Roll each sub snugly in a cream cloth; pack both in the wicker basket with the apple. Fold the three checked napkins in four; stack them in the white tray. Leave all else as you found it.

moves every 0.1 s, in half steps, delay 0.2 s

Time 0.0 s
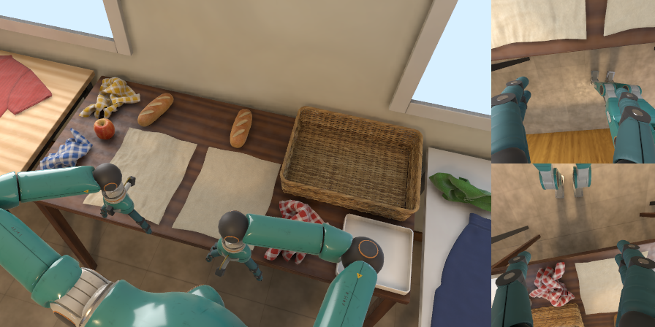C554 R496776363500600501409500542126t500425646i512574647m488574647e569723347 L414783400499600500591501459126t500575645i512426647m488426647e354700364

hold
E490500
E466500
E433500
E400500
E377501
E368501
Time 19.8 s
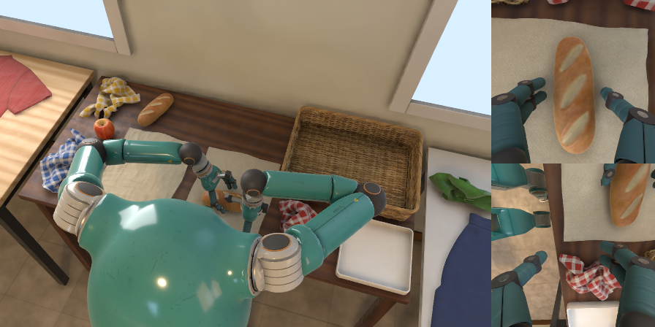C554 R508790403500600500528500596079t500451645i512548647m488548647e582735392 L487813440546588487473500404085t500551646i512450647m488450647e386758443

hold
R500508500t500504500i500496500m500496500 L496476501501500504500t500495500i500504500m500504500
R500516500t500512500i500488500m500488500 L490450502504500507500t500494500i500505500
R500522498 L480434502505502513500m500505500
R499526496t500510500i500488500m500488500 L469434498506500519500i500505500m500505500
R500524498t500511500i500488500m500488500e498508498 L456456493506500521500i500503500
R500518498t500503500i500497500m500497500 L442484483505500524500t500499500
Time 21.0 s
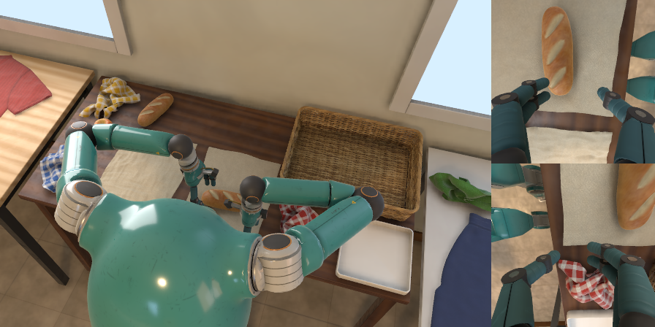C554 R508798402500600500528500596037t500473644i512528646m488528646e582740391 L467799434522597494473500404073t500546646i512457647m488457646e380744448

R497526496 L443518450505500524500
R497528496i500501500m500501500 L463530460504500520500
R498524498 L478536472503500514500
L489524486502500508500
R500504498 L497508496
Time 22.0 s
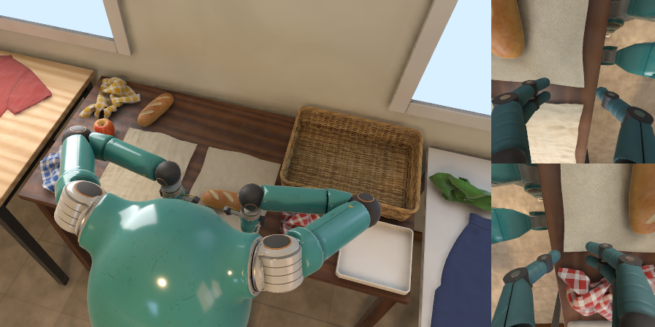C554 R507806401500600500528500596038t500472645i512527646m488527646e581745389 L448806419500600500473500404070t500544646i512457647m488457646e379747446

R500522510t500505499i500497499m500497499 L503522504t500488500i500512500m500512500
R500522510t500499501i500501501m500501501 L503522504t500498500i500501500m500501500
R499520506t500499501i500500501m500500501 L502522502t500495499i500504499m500504499
R498518502 L502520502t500495500i500505500m500505500
R500518500 L500516500t500496499i500504499m500503499
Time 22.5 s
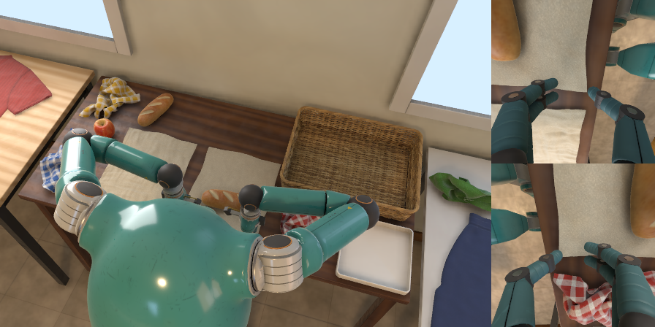C554 R507810404500600500528500596032t500475645i512524646m488524646e580747389 L449810420500600500473500404044t500531646i512470647m488470647e379749445

R500516500 L500514500t500498500i500502500m500502500
R500514500 L500514500t500498500i500501500m500501500
R500510502 L500512500t500495499i500503500m500503500
R500506502 Lt500499500i500501500m500500501
R500504500 L500502500t500497500i500503500m500503500
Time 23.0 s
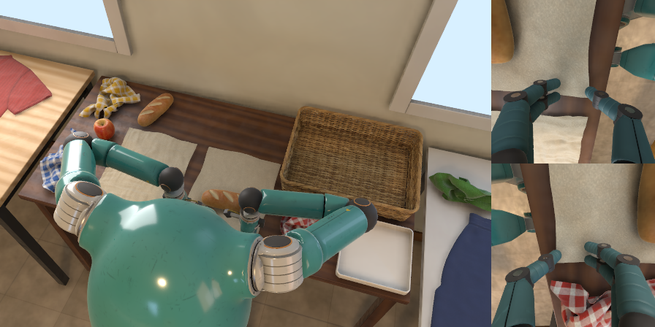C554 R507815404500600500528500596034t500474646i512525647m488525647e580750388 L449815420500600500473500404037t500527645i512473646m488473646e379752444

Lt500502501i500500501m500501501
Lm500501500
hold
hold
R500502500 L500502500
L500504500
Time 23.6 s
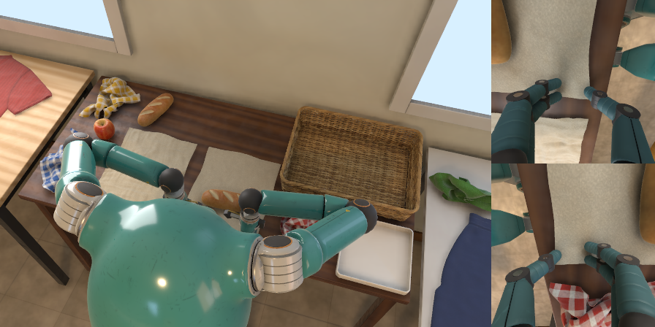C554 R507816404500600500528500596034t500474646i512525647m488525647e580750387 L449816420500600500473500404034t500525645i512475647m488475647e378752444

R500502500 Li500500499
hold
hold
R500502500 L500502500
R500504500 L500504500
hold
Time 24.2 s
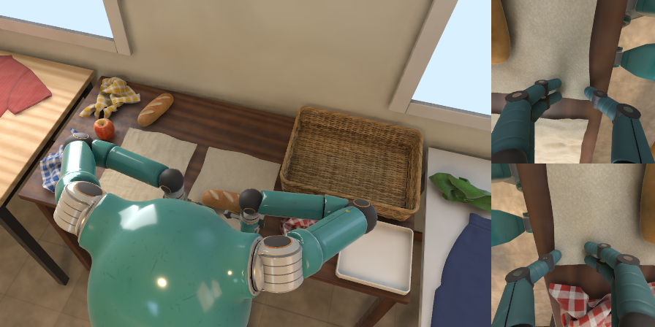C554 R507816404500600500528500596034t500474646i512525647m488525647e580751387 L449816420500600500473500404034t500526646i512475646m488475647e378752443

hold
hold
R500504498 L500502500
Rm500501500 L500504500
R500504498
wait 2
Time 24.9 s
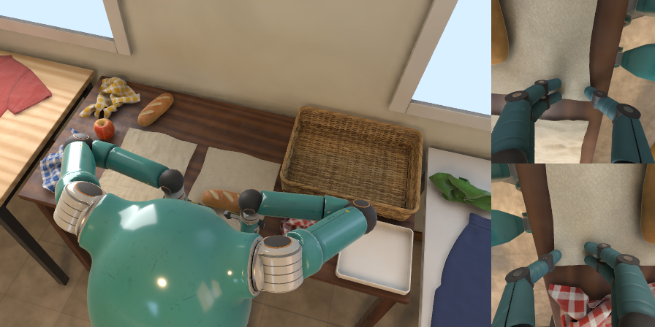C554 R507817404500600500528500596034t500474646i512525647m488525647e579751387 L449817420500600500473500404034t500526646i512475646m488475647e378753443

L500502500
Rt500500499i500500499 L500504500
hold
R500504500 L500504500
hold
Rt500500501i500500501 Lt500501500
Rt500503500i500498500m500497500 Lt500496500i500503501m500503501
Rt500513496i500490497m500490497 Lt500495500i500504500m500504500
Rt500524490i500481494m500481494 Li500504500
Rt500528487i500477492m500477492 Lt500495500i500505500m500505500
Rt500521490i500482494m500481494 Lt500495500i500505500
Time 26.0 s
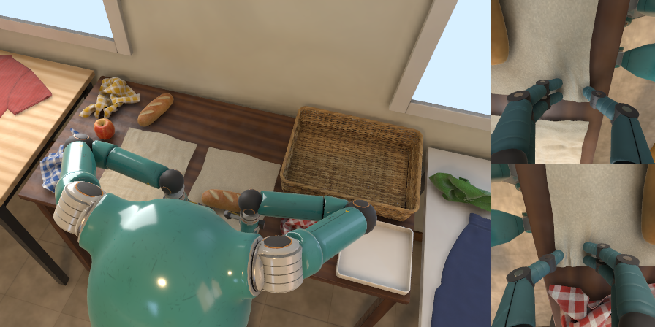C554 R507817404500600500528500596022t500481643i512520645m488520645e579751387 L449817420500600500473500404029t500522645i512477647m488477646e379753443

Rt500513495i500487496m500487496 Lt500495500i500505500m500504500
Rt500487510i500507506m500507506 Lt500495500i500505500m500504500
Rt500488510i500506506m500506506 Lt500495500i500505500m500504500
Rt500491508i500504505m500504505 Lt500496500i500505500m500504500
Rt500498503i500499502m500499502 Lt500496500i500505500m500504500
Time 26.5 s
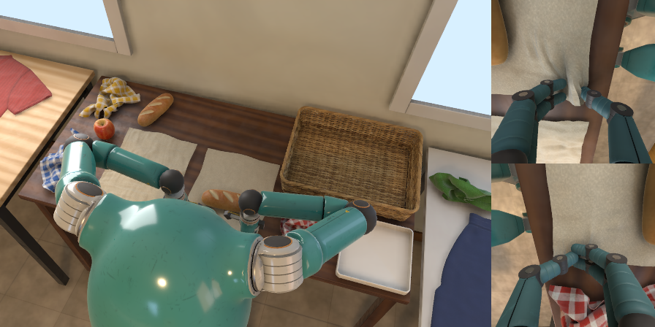C554 R507817404500600500528500596000t500496640i512507643m488507643e579751387 L449817420500600500473500404016t500516645i512483647m488483646e379753443

Rt500503501i500497501m500497501 Lt500496500i500505500m500504500
Rt500504500i500496500m500496500 Lt500496500i500505500m500504500
R500500500t500504500i500495500m500496500 L500500500t500496500i500505500m500504500
Rt500504500i500495500m500496500 Lt500496500i500505500m500504500
Rt500504500i500495500m500496500 Lt500496500i500505500m500504500
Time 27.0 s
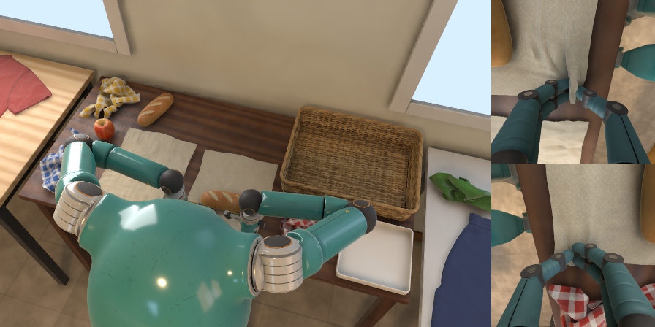C554 R507817404500600500528500596000t500493645i512506647m488506646e579751387 L449817420500600500473500404005t500510645i512488647m488488646e378753443

Rt500505500m500495500 Lt500496500i500505500m500504500
Rt500509496i500493497m500494497 Lt500495500i500506500m500505500
Rt500520489i500484492m500485492 Li500507499m500505500
Rt500529480i500476486m500477486 Lt500499499i500507499m500506499
Ri500477486m500477486 Li500503499m500507499
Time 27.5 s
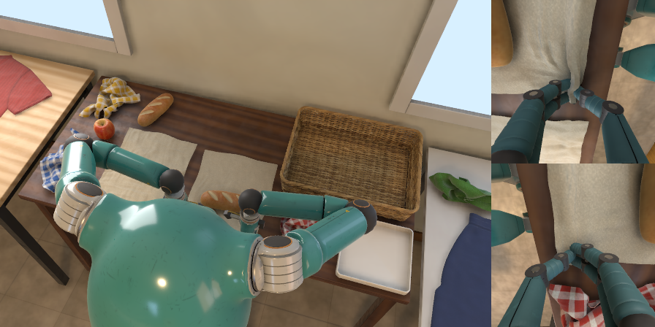C554 R507817404500600500528500596000t500496646i512503647m488503647e579751387 L449817420500600500473500404000t500507646i512492648m488491647e379753443

Rm500478487 Lm500508499
R500498500502500500500i500480488 Lt500490496i500508496m500506497
R500494500504500499500 Lt500479490i500516492m500513493
R500492500506500499500 Lt500469482i500524487m500521487
R498492500505500497500t500494503i500506502m500505502 Lt500469480i500525486m500523486
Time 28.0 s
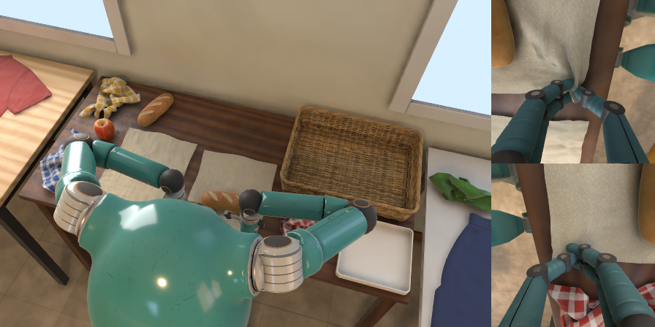C554 R507817404500600501528499596000t500501643i512498645m488499645e579751387 L449817420500600500473500404000t500508646i512495647m488495647e379753443

R500494500504500497500
Rt500494502i500506502m500505502
Rt500495501i500504501m500503501
Ri500504501
Rt500495501
Ri500504501
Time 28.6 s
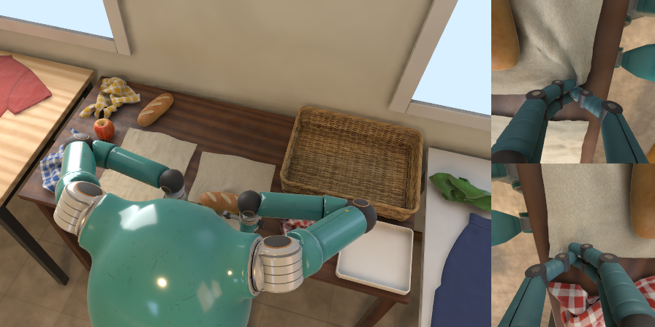C554 R507815404502600504528496596000t500498644i512501646m488502646e579751388 L449817420500600500473500404000t500505645i512496647m488495647e379753443

Rt500491501i500508501m500507501
Rt500481502i500518502m500517502
Rt500475502i500527502m500523501
Rt500478501m500522500
Rm500513500
Rt500495500m500507500
Ri500501500m500502500
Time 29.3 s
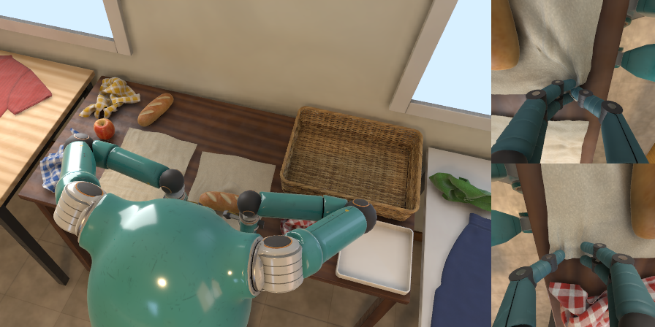C554 R507815404502600504528496596029t500476645i512523647m488521647e579751388 L449817420500600500473500404000t500505645i512496647m488495647e379753443

hold
Rt500501500i500499499
hold
Rm500499499
Rt500501500
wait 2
R498502498
R498506498
R498508498
R498508500
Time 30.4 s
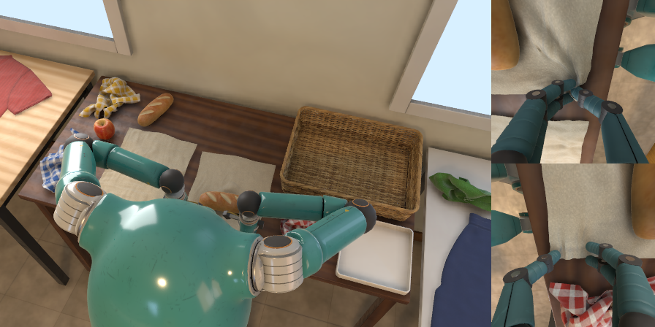C554 R507815404502600504528496596037t500472645i512527646m488526646e579751388 L449817420500600500473500404000t500505645i512496647m488495647e379753443

R500508500
R500508500
hold
Rt500500501
R500506502
hold
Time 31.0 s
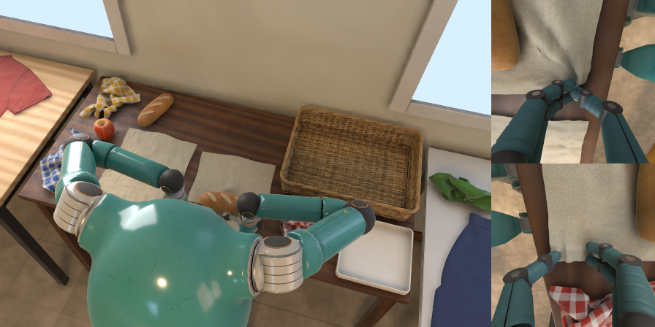C554 R506817404501600504528496596036t500473645i512527646m488526646e579752387 L449817420500600500473500404000t500505645i512496647m488495647e379753443

Rt500499501
Rt500501501i500498500m500498500
Rt500504501i500495500m500496500
R503506504
R503506505t500504500i500495500m500496500
R504508507t500505500i500495500m500496500
R504508507t500505500i500495500m500496500
R504506507i500495500m500496500
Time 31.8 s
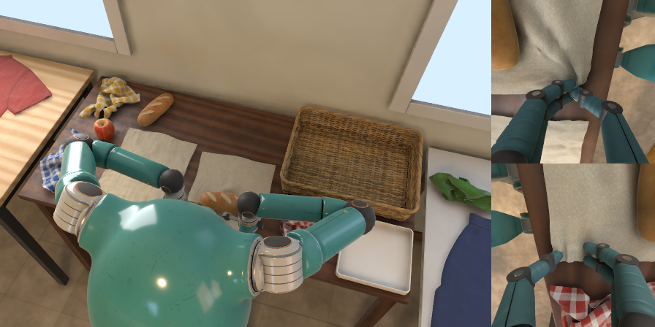C554 R506817404501600503528497596029t500476645i512522646m488523646e579752387 L449817420500600500473500404000t500505645i512496647m488495647e379753443

R504506507t500504500i500495500m500496500
Rt500504500i500495500m500496500
R503506505i500495500m500496500
R503506505t500503501i500495500m500496500
R503506505t500503501i500495500m500496500
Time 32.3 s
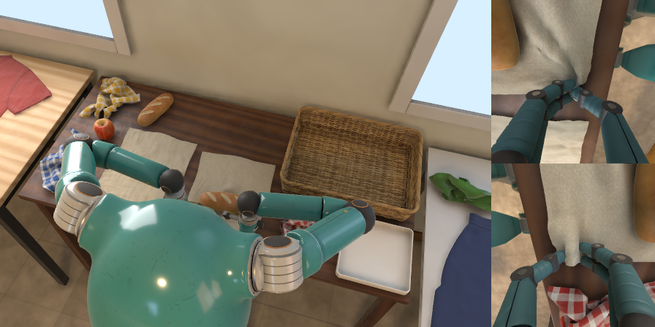C554 R506817405501600503528497596018t500481645i512516646m488518646e579752388 L449817420500600500473500404000t500505645i512496647m488495647e379753443

R503506505t500503501i500495500m500496500
Rt500503501i500495500m500496500
Rt500503501i500495500m500496500
Rt500503501i500495500m500496500
Rt500504500i500495500m500496500
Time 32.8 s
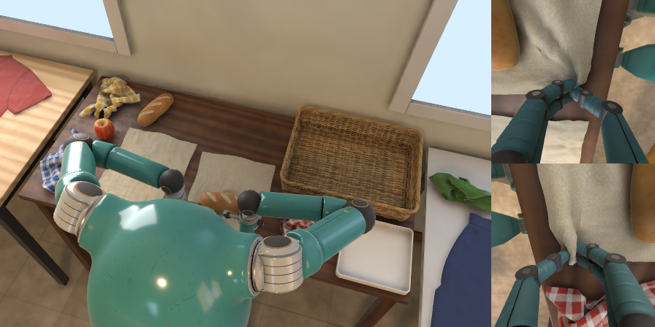C554 R507817406501600504528496596006t500487645i512509647m488512646e579752388 L449817420500600500473500404000t500505645i512496647m488495647e379753443

Rt500504500i500495500m500496500
Rt500504500i500495500m500496500
Rt500499500m500495500
Rt500499500i500499499m500495500
R502506502m500495500 L500502500
R502500500496500501500t500502499i500497498m500499499 L500496502498500500500
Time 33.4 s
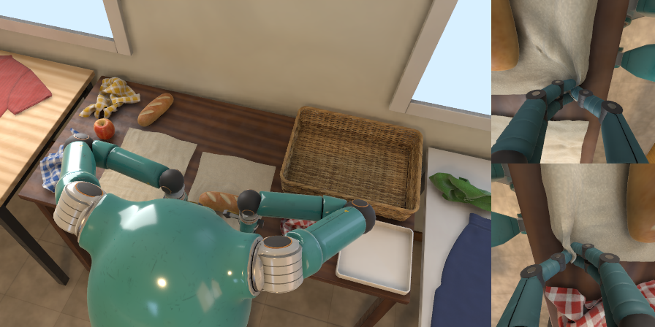C554 R507817406501600504528496596000t500491646i512504648m488506647e579751388 L449817420500600500473500404000t500505645i512496647m488495647e379753443

R502492502494500501500t500505498i500494498m500497498 L501488504496500501500
R503482504490500502500t500508497i500493497m500496497 L502480508494500501500
R504474507488500502500i500493498 L504474509495500503500
R504474509488500502500 L504474511495502503500
R504476511490500502500 L505476513492502502500
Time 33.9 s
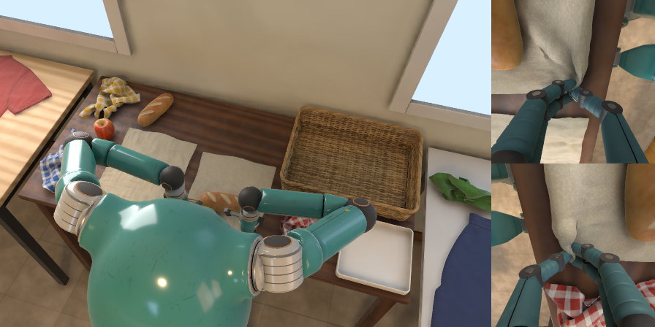C554 R507816406500600501528499596000t500490645i512503647m488504646e579750388 L449815420500600498473498404000t500505645i512497647m488495647e379751444

R505476513490500502500 L505478515492500502500
R506478517493500504500 L506478517492500502500
R506480519493500504500 L506480521493500504500
R508482519492500502500 L507482523493500504500
R506486519 L506486521
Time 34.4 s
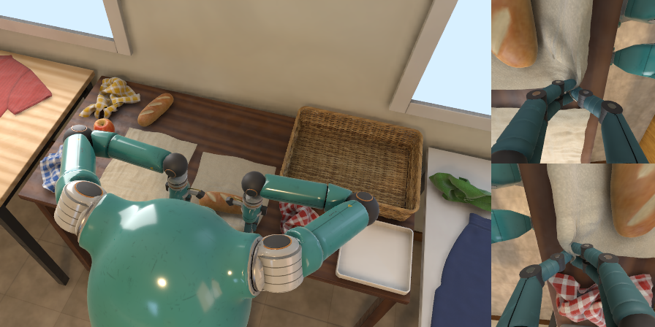C554 R508808409498600491528509596000t500491645i512502647m488503646e580745390 L450808424498600491472491404000t500505645i512497647m488495647e380746447

R505492513496500501500 L503492516496500501500
R501498506 L502496508
R500500502
hold
hold
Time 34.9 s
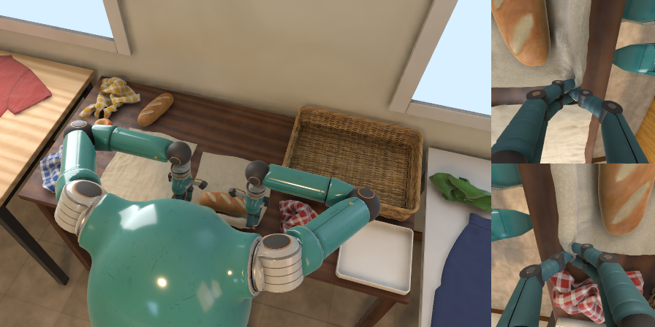C554 R509805413496599486528514595000t500491645i512502647m488503646e580742391 L452805429496599486472486405000t500505645i512497647m488495647e381743448

R502496508498500500500 L501498506498500500500
R505494515496500501500 L505494513496500501500
R509490527492500502500 L507490525492500502500
R511490533491500504500 L509490533491500504500
R511492536489500504500 L511490536489500504500
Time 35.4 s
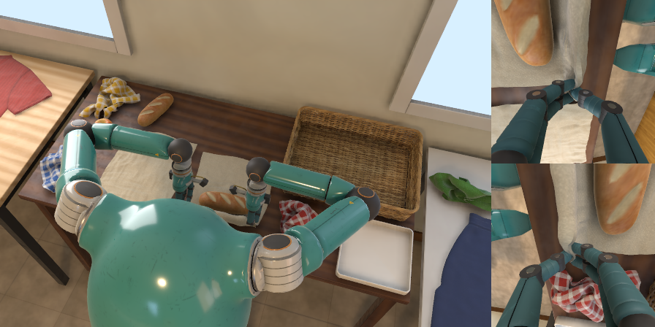C554 R510804415496599484527516595000t500491645i512502647m488503646e580742392 L452804431496599484472484405000t500505645i512497647m488495647e381743448

R511494535488500502500 L511494535489500504500
R511498536488500502500 L511498535488500502500
R512500538486500503500 L511500536486500503500
R512504538486500503500 L510502539487500505500
R512506538487500505500 L510504539487500505500
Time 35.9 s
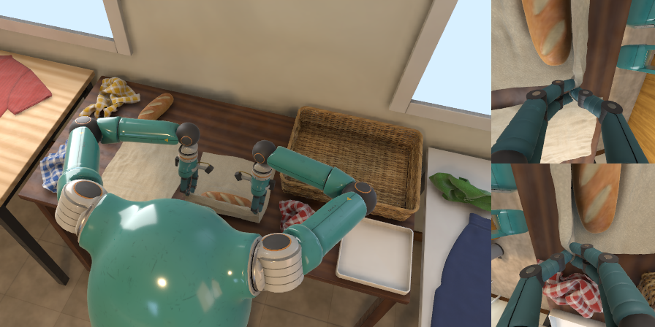C554 R513802425492596474527527592000t500491645i512502647m488503646e578740395 L455802440493596474473473408000t500505645i512497647m488495647e385741450

R509508537487500505500 L511506535487500505500
R511508535484500503500 L511508535485500505500
R511512535484500503500 L509514535485500505500
R511520533484500503500 L509520533485500505500
R508528529484500503500 L510526529485500505500
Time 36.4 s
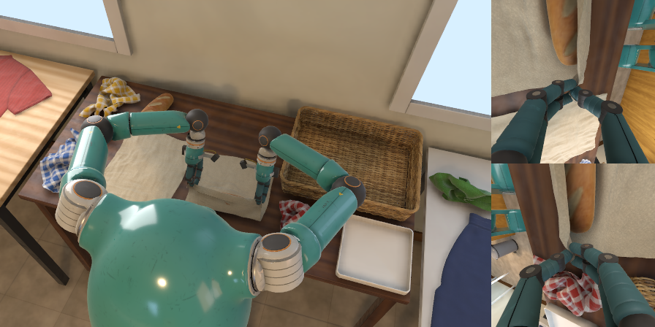C554 R516803434489591460525541587000t500491645i512502647m488503646e572741400 L458803449489591460475459413000t500504645i512497647m488495647e393742452

R507532525484500503500 L509530525485500505500
R506532517487500505500 L507534515486500503500
R502534510491500504500 L506534509490500502500
R501530504492500502500 L501530504495500503500
R500522502t500507497 L500522502496500503500
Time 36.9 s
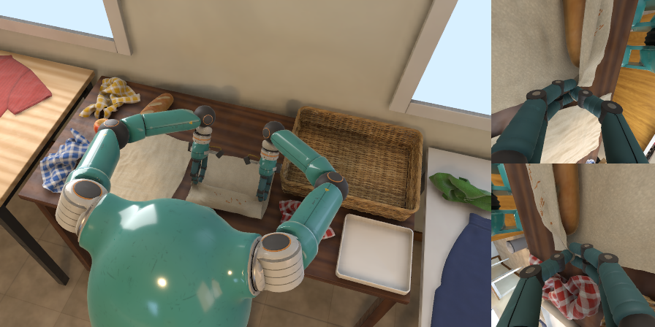C554 R517811440485584448523554581000t500491645i512502647m488503646e562745406 L460811455485584448477446419000t500504645i512497647m488495647e404746451

R500512500 L500514502
R502506500500500500500
L500500500500500500500
hold
hold
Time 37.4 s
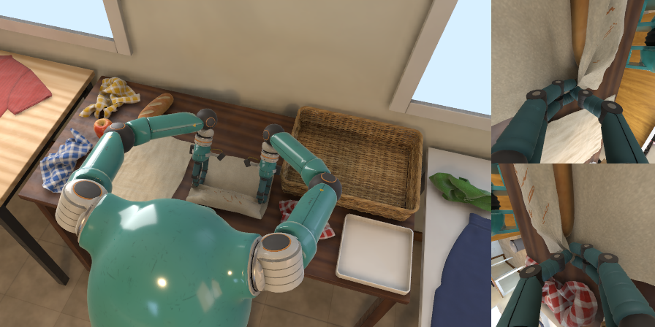C554 R517815441484582445523557579000t500491645i512502647m488503646e558748407 L460814456484582445477443421000t500504645i512497647m488495647e408748450

hold
R500500500t500506498i500495498m500498499 Lt500475483i500521487m500520488
Rt500500499i500503499m500504500 Lt500488492i500509494m500508494
Rt500493500i500512500m500511501 Lt500507499i500493499m500493499
Rt500490500i500515499m500514500 Lt500515501i500486500m500487500
Ri500514500 Lt500517502i500484501m500486501
Ri500508500 Lm500490501
Lt500504501i500495501m500496501
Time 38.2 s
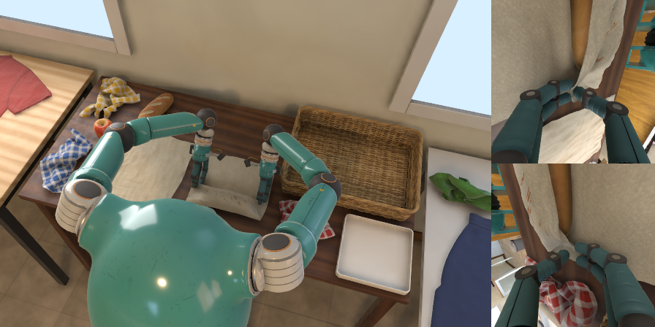C554 R517815441484582445523557579012t500484645i512513646m488514646e558748407 L460814456484582445478443421007t500512644i512489646m488488646e407748451

Rm500501501
Rm500501501 Lt500499500i500501500m500501500
Lm500501500
hold
Ri500502501m500502501
hold
R500502502t500493500i500510500m500510500 L500500502t500507500i500494500m500493500
R504502507504500499500i500511500m500511500 L500500508504500499500
R505500515508500498500i500512500m500512500e503486504 L501498516507500496500i500494500
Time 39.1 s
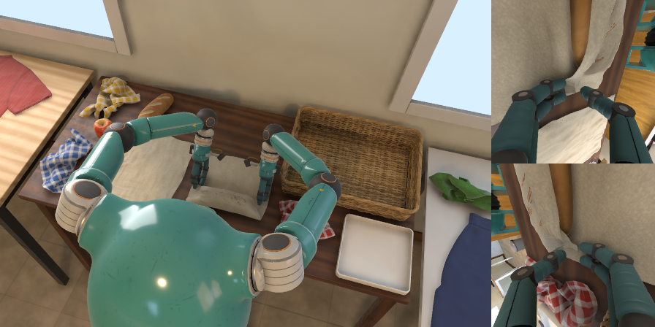C554 R517814441484582445523557579020t500481645i512517647m488517647e558748407 L460814456484582445477443421021t500520646i512481647m488482647e407748450

R509498523511500496500i500511501m500512501e505484505 L503496524511500496500
R512496530515500495500i500510501e505486503 L506492531515500495500
R513492534519500494500m500508501 L508490537519500494500
R512482540523500493500 L508480541525500493500
R511474543529500492500i500499501m500499501 L507474544529500492500
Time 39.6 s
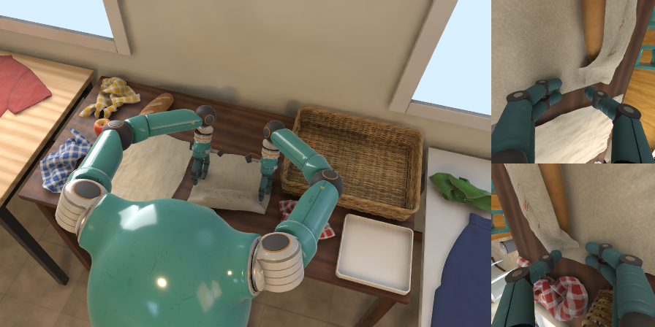C554 R519813446487588454524548584037t500474645i512528646m488528646e559745408 L461813462487588454476452416034t500526646i512475647m488475647e406747451

R514468548533500491500i500495500m500495500 L508468549531500492500
R515472552533500491500i500494500m500494500 L512474551533500491500
R515484554533500491500 L513486553533500489500
R516494558533498491500m500497500 L514494558531500490500
R515500556529498492500 L513500556529500492500
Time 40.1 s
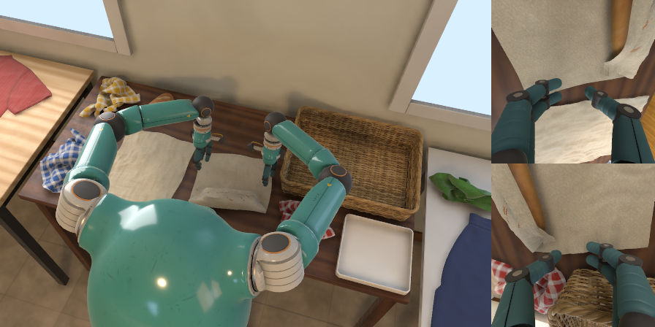C554 R523807460494598479527521594036t500474645i512527647m488527647e563739408 L464807475494598480473479406035t500526646i512475647m488475647e402740453

R511504545521500494500 L511504545523500493500
R506506529515500495500 L508504529515500495500
R503502514 L503502514
hold
L500500500
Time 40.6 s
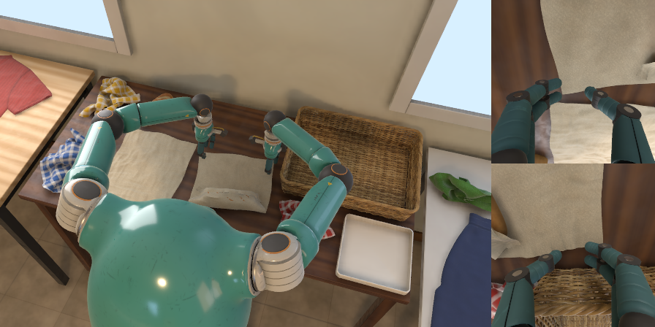C554 R526808472500600500527500596034t500474645i512526647m488525647e563738408 L467807487500600500472500404035t500526646i512475647m488475647e401738454

hold
R499506506500498500500 L498504498500498500500
R495512517500494500500 L493514495500492500500
R491520528502486500500 L489524494502486500500
R489526537502480500500 L487530495502480500500
R490530531502480500500 L489530496502480500500
